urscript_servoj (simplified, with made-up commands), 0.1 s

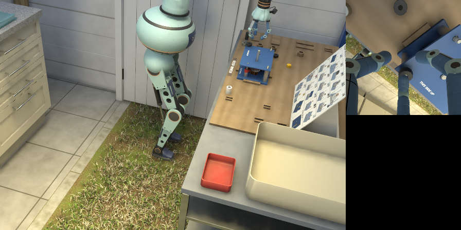R joints 14 23 111 2 41 56, 437 -106 981, -1 0 -100, 33 -94 0, 40, tips 0 -28 147, 25 14 147, -23 14 146. Torso joints 310. Base. Camera 460 -1946 1755, -18 79 -59, 96 27 8
servoj([0.2363, 0.4028, 1.9427, 0.0300, 0.7179, 0.9712])
rq_move(184)
set_thumb([0.000, -0.028, 0.147])
set_index([0.025, 0.014, 0.147])
set_middle([-0.023, 0.014, 0.146])
set_torso([0.310])
set_base([0.000, 0.000, 0.0000])

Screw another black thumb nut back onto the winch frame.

servoj([0.2005, 0.4177, 1.9182, 0.0320, 0.7238, 0.5694])
rq_move(183)
set_middle([-0.024, 0.014, 0.146])
